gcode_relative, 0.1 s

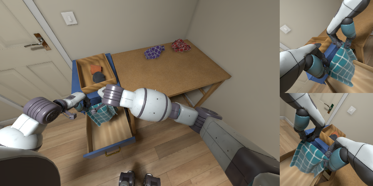R 469 249 907, 4 3 -100, 74 67 6, 0, tips 23 52 151, 31 70 155, 5 69 153. L 417 374 908, 6 0 -100, -100 1 -6, 0, tips 22 -53 151, 31 -69 154, 6 -66 152. Base. Head 7 54. Camera 154 9 1488, 58 7 -81, 12 -99 0

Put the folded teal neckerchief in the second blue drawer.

T1 G91 G1 X-6.7 Y0.3 Z-14.2 A-0.1 B0.2 C1.2 S0.0
T2 G91 G1 X-8.6 Y-1.1 Z-14.3 A0.0 B-0.3 C1.2 S0.0
